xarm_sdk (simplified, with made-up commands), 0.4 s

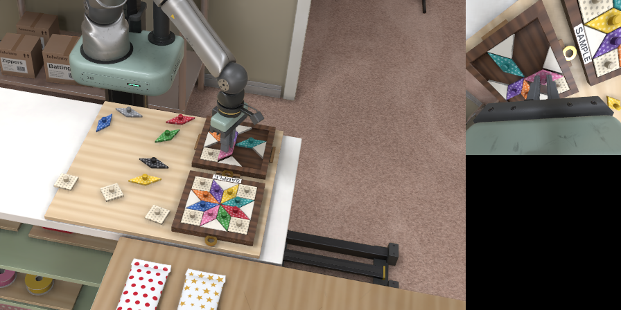R 401 453 62, 0 0 -100, 92 -40 0, 13. Camera 1719 621 1265, -73 -8 -68, -17 98 7
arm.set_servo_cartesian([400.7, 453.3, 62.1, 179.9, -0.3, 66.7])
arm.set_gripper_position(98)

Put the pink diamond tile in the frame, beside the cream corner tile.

arm.set_servo_cartesian([400.6, 452.7, 50.7, 180.1, -0.6, 67.1])
arm.set_gripper_position(275)
